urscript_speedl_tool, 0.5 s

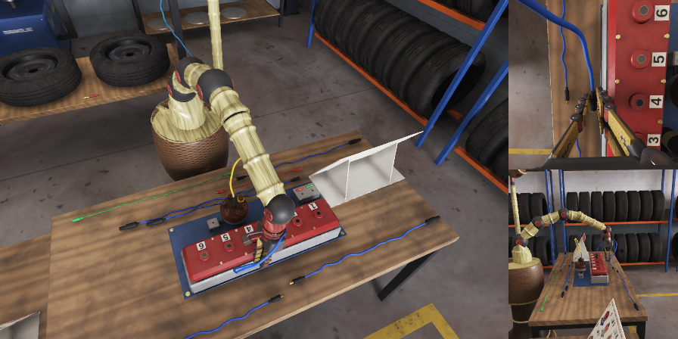R 38 928 413, -14 99 -8, -41 1 91, 14. Base. Camera 1059, 1 75 66, 100 -1 0

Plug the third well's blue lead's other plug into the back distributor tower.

speedl(in_tool([0.027, 0.053, -0.034, -0.19, 0.11, 0.99]), a=5)
rq_move(254)
set_base([0.000, 0.000, 0.000])
